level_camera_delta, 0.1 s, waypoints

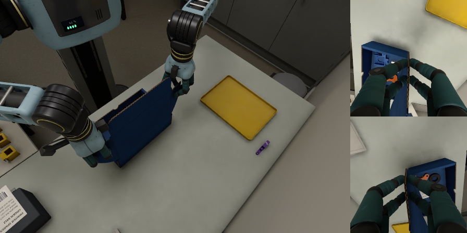R -168 554 214, 8 100 4, -50 1 87, 1, tips 19 -12 131, 19 5 131, -19 8 131, -19 -9 131. L 38 554 430, -3 100 -8, 89 -1 -45, 0, tips 19 7 131, 19 -7 131, -19 -8 132, -19 6 131. Base. Camera 739, 5 86 51, 100 -6 0

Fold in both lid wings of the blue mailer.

R496500506501522499499t500522489i500476483m500470481r500530482 L494500503499478501501t500478486i500527481m500533477r500473481 B500500500
